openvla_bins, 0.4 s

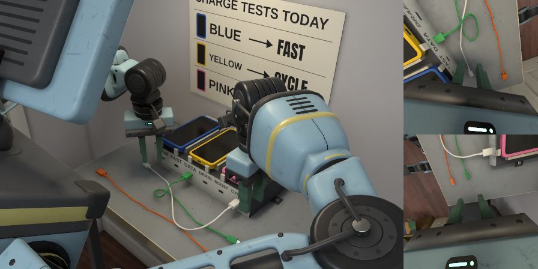R 94 123 743, 0 85 52, 66 -39 64, 33. L -122 54 970, 0 85 52, -99 8 -13, 25. Base. Camera 1476, 0 -85 -52

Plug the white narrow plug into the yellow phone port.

128 128 128 128 128 128 76 115 127 147 128 86 102 49 128 128 128
